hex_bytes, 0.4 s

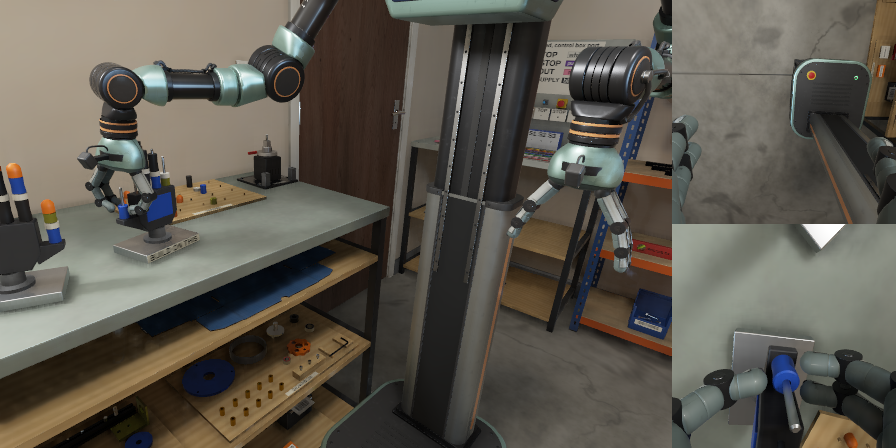R -398 276 742, -11 99 4, -96 -11 26, 22, tips 0 -20 129, 12 19 131, -12 19 131. L 350 229 555, 0 100 0, -74 0 68, 126, tips 0 75 145, 12 -74 147, -12 -74 147. Base. Camera 1226, 1 36 93, 100 -4 0

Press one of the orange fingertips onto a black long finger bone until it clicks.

7FC84B65E800800800D2D800800800800800800800800800800800800800800800000800800800800800800800800800800800800
